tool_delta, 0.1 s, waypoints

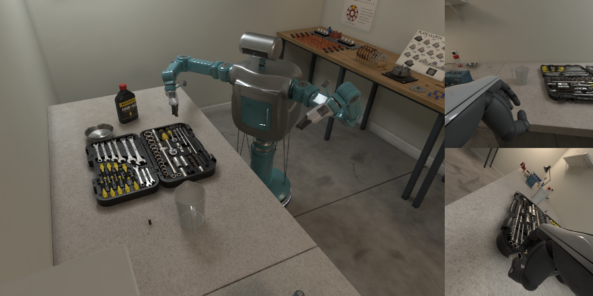R -257 883 1577, 1 100 -2, 17 -2 -99, 2, tips 18 34 106, 18 57 108, 6 45 65. L 319 668 1118, -47 79 39, 63 0 77, 5, tips 18 -32 107, 18 -61 108, 6 -44 74. Base. Camera 1807, 0 57 82, 100 -1 0

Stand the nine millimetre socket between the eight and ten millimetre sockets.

R506526499500497500498t501502499i500496498m500500500 L500500500500500500501t500500500i500501500m500500500 B500500500
